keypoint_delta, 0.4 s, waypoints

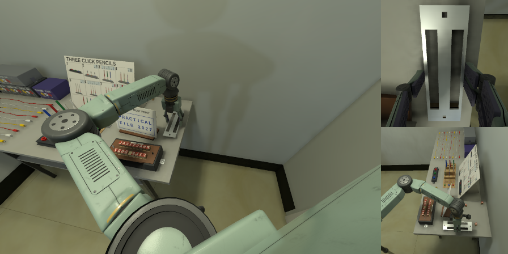R -89 533 519, 1 100 1, 98 0 -19, 65. Base. Camera 1344, 0 75 66, 100 0 0

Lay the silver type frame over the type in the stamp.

R482417385514500517484501483 B500500500
